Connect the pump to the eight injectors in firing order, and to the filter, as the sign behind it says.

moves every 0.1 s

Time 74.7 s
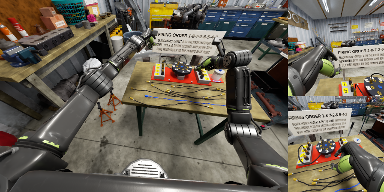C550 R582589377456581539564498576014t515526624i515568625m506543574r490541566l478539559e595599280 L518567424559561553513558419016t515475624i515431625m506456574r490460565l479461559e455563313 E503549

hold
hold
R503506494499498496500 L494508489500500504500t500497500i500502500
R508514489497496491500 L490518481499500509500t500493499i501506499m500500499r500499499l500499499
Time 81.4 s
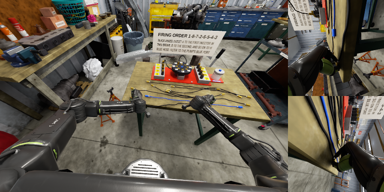C550 R615643342574563479530497595002t515534624i516558626m507544567r490541559l479540554e606606261 L477642361434564540450502414002t515466624i516442626m506456565r490460557l478459552e424592302 E503549

R499497499t503528488i505470485 L499498498t503473489i505529486m500499498
R498491499t504528488m500501498r500501499l500501498e502495504 L499494499t504473488
R499485501500500501500t503521492i504478490m500501498r499501499 L498490500i504529485r500499499
R499484501501501503500t503513496i502486495r499501498 L498488501499499497500t504480492i503522490m500500499l500499499
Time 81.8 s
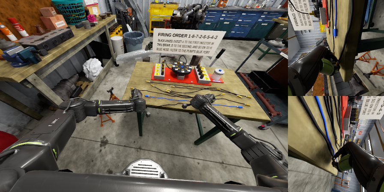C550 R614640342574564479530497595001t514534624i517557626m507545563r490542557l478541551e607605261 L477641361434564540450502414001t514465624i517443626m506455563r490458557l478459552e423591302 E503549

R499485501502501505500r499501499 L497489501498497493500t503488497i502514495
R499486502504501507500i501486495r500501499 L496489501497494491500r499499499e496494502
R499487502504502508500 L496489501496492491500
R500488503504502508500 L497489502495490491500t503487496
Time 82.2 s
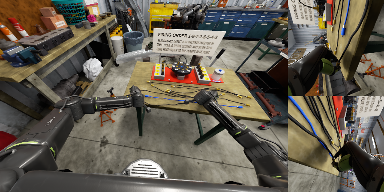C550 R614635343567572480532496595002t514534624i516557626m507545563r490543556l478542551e608603261 L476637362439573532457503410003t514467624i517443626m506455562r490457556l478458551e421589303 E503549

R500487504504503508500 L497490503494488491500
R499487503504503508500 L497490503494486491500
R498488503503503508500 L496491503493486491500
R499490503503503507500 L496491503493486491500
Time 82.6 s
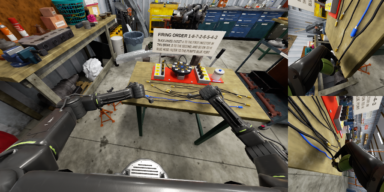C550 R614631345556580481537495593002t514534624i516557626m507545563r490543556l478542551e609602262 L475633363446583512476499403002t515466624i517443626m506455562r489457556l478458551e424588304 E503549

R498490503503503507500 L496491503493486491500
R498491503503502507500 L496492503492486492500
R498490504503502507500 L496492503491487492500
R498490505502503507500 L496492504491488491500
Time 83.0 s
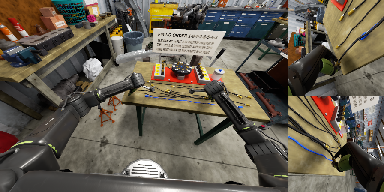C550 R613628347548586483540496591002t514534624i516557626m507545563r490543556l478542551e608602263 L474631363454589494494490401002t515466624i517443626m506455562r489457556l478458551e427587305 E503549

R497490505502503508500 L495492504491488490500
R497489505503503509500 L495491504490489489500
R497488505504503509500 L495490503490491488500
R496487507504502510500 L495490503492495486500
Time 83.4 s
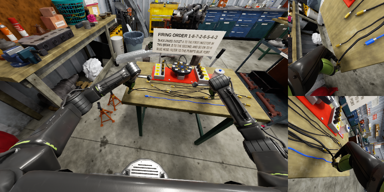C550 R612624350534593485546498589002t514534624i516557626m507545563r490543556l478542551e607601266 L473627365474592472509473404002t515466624i517443626m506455562r489457556l478458551e428585306 E503549

R494486509504502512500 L495489504494498484500e489495499
R492485510505502513500 L495488504495500483500
R492485511505502514500 L495487505496501482500
R491486513505502514500 L496489504497501482500
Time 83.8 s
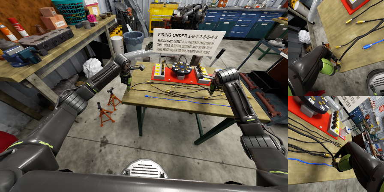C550 R608619355515598490549501587002t514534624i516557626m507545563r490543556l478542551e606600269 L473623367498593464502464407002t515466624i517443626m506455562r489457556l478458551e423584305 E503549

R490485514505502514500 L496488504497500482500
R488484515504502515500 L497487504497500482500t504487496i501513495
R486484517504502516500 L497487505498500482500
R484484519504502517500 L498487506499500482500
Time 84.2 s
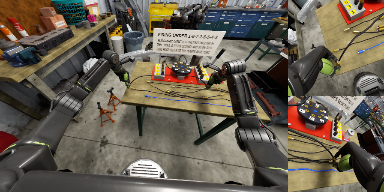C550 R602613362492600496550507586002t514534624i516557626m507545563r490543556l478542551e602598276 L473618369522589460492461408003t516467624i516443626m506455562r489457556l478458551e419586303 E503549

R482484521504502517500 L499486507499499482500
R479484522504502517500 L499486507500498483500
R477484524504502517500 L500486506502497483500t500486495
R477485524505502516500 L501487506504497485500
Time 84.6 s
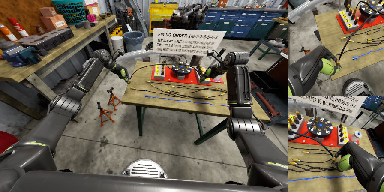C550 R593607372466594502550516585002t514534624i516557626m507545563r490543556l478542551e595595284 L474612372545580461484464408003t517467624i516443626m506455562r489457556l478458551e418587301 E503549

R477487522506502514500 L501488505505497487500
R480490519505501512500 L502490504505497490500
R484492515504501509500 L502492503504497492500
R490495508502501505500 L502495502
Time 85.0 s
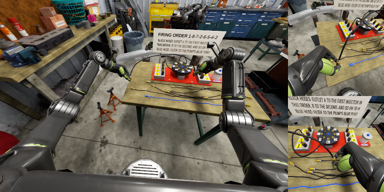C550 R583602382450586509548520585002t514534624i516557626m507545563r490543556l478542551e589592289 L475607375559574469483473405002t516466624i516443626m506455562r489457556l478458551e416591299 E503549

hold
hold
Lt500487496i502514495
R500498499
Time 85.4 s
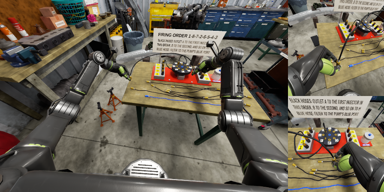C550 R583602382449585509549520585002t514534624i516557626m507545563r490543556l478542551e589592290 L475607376560574469484474405002t516466624i516443626m506455562r489457556l478458551e416591299 E503549

hold
L500499500
Rt504514496i502486495
hold
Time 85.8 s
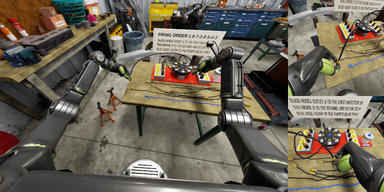C550 R583602383449586509549520585002t515534624i516557626m507545563r490543556l478542551e589592290 L476607376560574469484474405002t516466624i516443626m506455562r489457556l478458551e417591299 E503549

hold
hold
B504496500
B511488500
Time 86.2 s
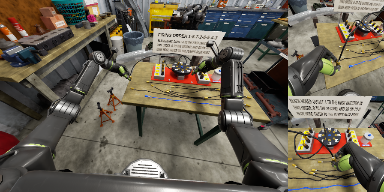C550 R583601383449586509549519585002t516534624i516557626m507545563r490543556l478542551e589592290 L476607376560574469483474405002t516466624i516443626m506455562r489457556l478458551e417591300 E503549

B520478500
L505500502500500500500t499487496 B529469500
B536461500
B540456500
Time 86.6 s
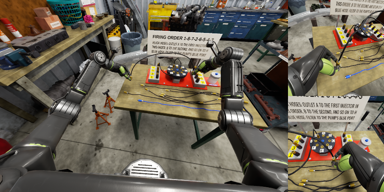C550 R583602383449586509549520585002t516534624i516557626m507545563r490543556l478542551e590592291 L477607377561573470483474405002t514466624i516443626m506455562r489457556l478458551e418591301 E503549

Rt501514496 B542455500
B541456501
L497498497 B538459501
B534463500
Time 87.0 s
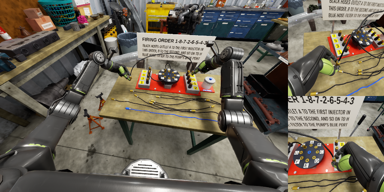C550 R582602382449585509549520585002t515534624i516557626m507545563r490543556l478542551e586592288 L475607376560574469484474405002t514466624i516443626m506455562r489457556l478458551e414591297 E503549

B527471500
B519479500
B510490500
hold
